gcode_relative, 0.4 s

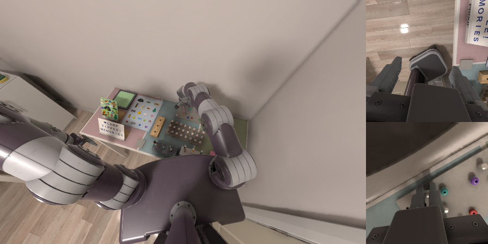R 615 -142 36, 22 -21 -95, -71 -71 0, 12. L 263 445 234, 0 1 -100, 74 -68 0, 94. Base. Camera 9 -9 860, 49 -8 -87, -15 -99 0

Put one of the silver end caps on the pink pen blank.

T1 G91 G1 X-15.2 Y13.4 Z87.2 A0.0 B0.0 C0.0 S0.0
